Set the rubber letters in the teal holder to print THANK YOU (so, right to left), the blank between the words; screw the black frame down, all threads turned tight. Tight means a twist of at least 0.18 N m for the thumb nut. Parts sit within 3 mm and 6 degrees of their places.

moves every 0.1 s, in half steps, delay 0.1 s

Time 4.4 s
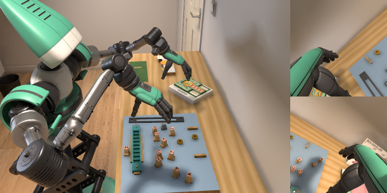C534 R502635425501600501599499488096t515488623i521606624m504606625r487607622l472604602e434624363 L531657518499600500401499513096t515512623i521394624m504394625r487393622l472396602e466650583

hold
B495499504
B483495515
B467491529
B454486540
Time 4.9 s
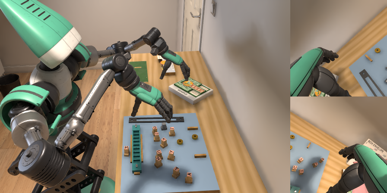C534 R501636427500600501600500491096t515488623i521606624m504606625r487607622l472604602e433624364 L528658521498600500401498510096t515512623i521394624m504394625r487393622l472396602e462650584

B448485544
B450485542
B461489534
L510506499 B477494520
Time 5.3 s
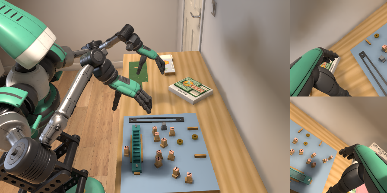C534 R482634437501600501600499503096t515488623i521606624m504606625r487607622l472604602e425624366 L496656534500600500400500498096t515512623i521394624m504394625r487393622l472396602e424650588

hold
hold
hold
hold
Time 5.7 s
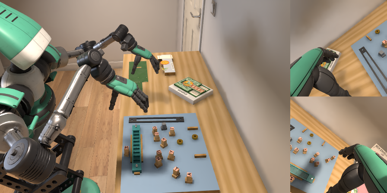C534 R483636438500600501600500505096t515488623i521606624m504606625r487607622l472604602e425624366 L497657535499600500400499496096t515512623i521394624m504394625r487393622l472396602e421650588

hold
hold
hold
hold
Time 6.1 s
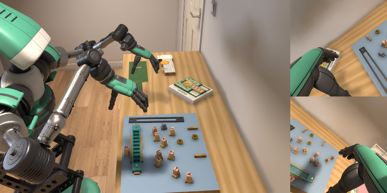C534 R482635438501600501600499505096t515488623i521606624m504606625r487607622l472604602e425624366 L495656535499600500400499496096t515512623i521394624m504394625r487393622l472396602e421650588

hold
hold
R498500499 L498500499
R500512500e508522503 L500512500e506522494
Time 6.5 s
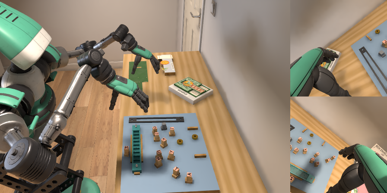C534 R482635438500600501600500505096t515488623i521606624m504606625r487607622l472604602e425624366 L496657535499600500400499496096t515512623i521394624m504394625r487393622l472396602e421650588

R503530499e518550505 L503532499e514552490
R504550501501500503500e527572506 L503552499501500503500e519578486
R507558500e526576505 L504560501e518584488
R504554501e522570503 L502556501e515578491
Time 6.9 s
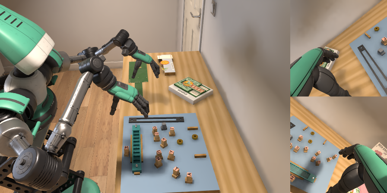C534 R483643438499600501600501505096t515488623i521606624m504606625r487607622l472604602e428632367 L496664535498600500400498496096t515512623i521394624m504394625r487393622l472396602e422659587

R498548499e522566503 L497548501e516572494
R496540499e524562504 L496540499e520568491
R496532499e524558506 L498530499e524566489
R496518499498500499500e526546508 L498516499e528554487
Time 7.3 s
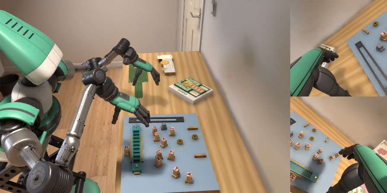C534 R483653438500600501600500505096t515488623i521606624m504606625r487607622l472604602e432646367 L496674535498600500400498496096t515512623i521394624m504394625r487393622l472396602e426674585

R496502499499500497500e517524506 L497500501499500497500e519530489
hold
hold
hold
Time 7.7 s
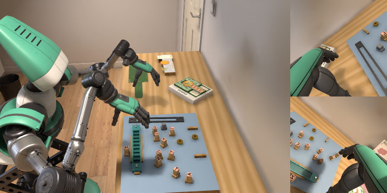C534 R482653438501600501600499505096t515488623i521606624m504606625r487607622l472604602e436652368 L496675535500600500400500496096t515512623i521394624m504394625r487393622l472396602e429682583

hold
R502502501
R501502503502500501500
R497504508505500503500
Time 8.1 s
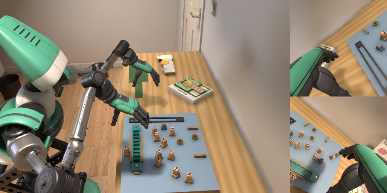C534 R482654438501600501600499505096t515488623i521606624m504606625r487607622l472604602e435652368 L496675535500600500400500496096t515512623i521394624m504394625r487393622l472396602e429682583

R496508517512502508500
R496512528521502511500e498502499
R494516539530504517500e494502494
R488518547538506522500e493504493
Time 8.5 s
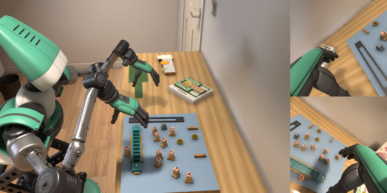C534 R481656444493599514600507503096t515488623i521606624m504606625r487607622l472604602e435653368 L496675535500600500400500496096t515512623i521394624m504394625r487393622l472396602e429682583

R484516557545508530500e494508494
R483510563552512537500e494510494
R480502568559518545500e494510494
R477494571565524554500e493512493
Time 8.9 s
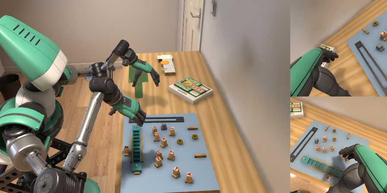C534 R477658455475587542596526502096t515488623i521606624m504606625r487607622l472604602e435654368 L496675535500600500400500496096t515512623i521394624m504394625r487393622l472396602e429682583

R479480572570530565500e491512492
R486466569574536577500e493512496
R498450561576542588500e493514496
R516436549578546601500e489516491
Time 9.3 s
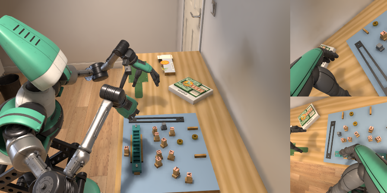C534 R473649473458530586569572508096t515488623i521606624m504606625r487607622l472604602e433657366 L496675535500600500400500496096t515512623i521394624m504394625r487393622l472396602e429682583

R537430534578550611500e488514490
R565426514579552623500e488514490
R591430492580552633500e488514492
R618442469582552642500e490516493
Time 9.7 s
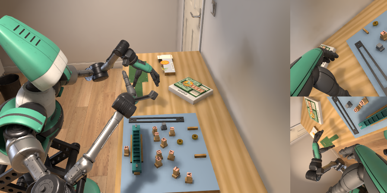C534 R483634477489466593512593536096t515488623i521606624m504606625r487607622l472604602e432659365 L496675535500600500400500496096t515512623i521394624m504394625r487393622l472396602e429682583

R639462448585550648500e493516496
R656488430590550652500e497518498
R663510415593548647500e502518504
R656532408592548637500e506512506
